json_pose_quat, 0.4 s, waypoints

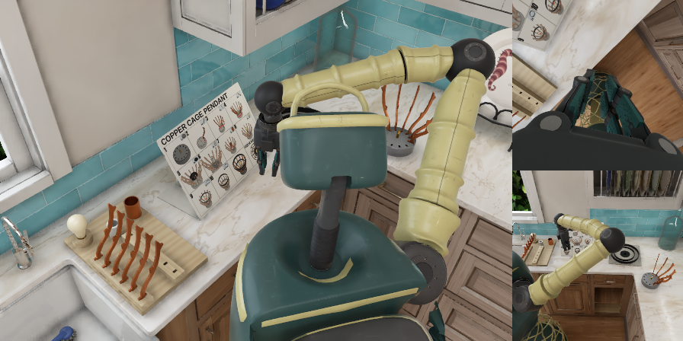R 518 -34 269, 3 -2 -100, -44 -90 1, 22. Base. Camera -445 257 1143, 72 -19 -66, -24 -97 1
{"arm": {"position": [0.518, -0.034, 0.269], "rotation": [0.007, 0.975, -0.223, 0.016], "gripper": 0.022}, "base": [0.000, 0.000, 0.000]}

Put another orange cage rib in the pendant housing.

{"arm": {"position": [0.450, 0.099, 0.279], "rotation": [0.003, 0.961, -0.277, 0.010]}}
